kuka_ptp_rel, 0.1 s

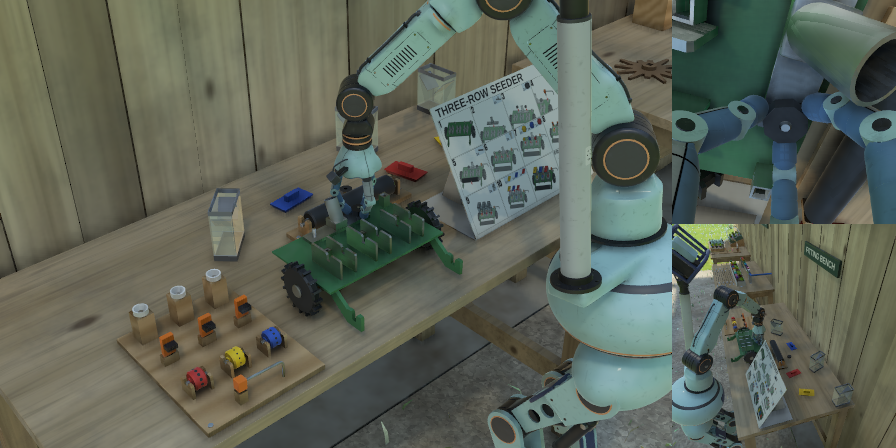R joints -39 27 102 -7 45 57, 370 313 94, 0 0 -100, 97 -23 0, 27, tips 0 -21 148, 20 11 148, -18 11 148. Torso joints 264. Base. Camera -803 1301 1054, 66 -52 -55, -64 -77 -4

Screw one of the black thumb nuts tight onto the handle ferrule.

PTP_REL {A1 0.00, A2 -0.06, A3 0.08, A4 -0.01, A5 -0.03, A6 0.01}
GRIP(10.5)
SET_thumb({thumb_x 0.0, thumb_y 8.8, thumb_z -4.0})
SET_index({index_x -10.9, index_y -6.3, index_z -6.9})
SET_middle({middle_x 10.5, middle_y -6.1, middle_z -6.5})
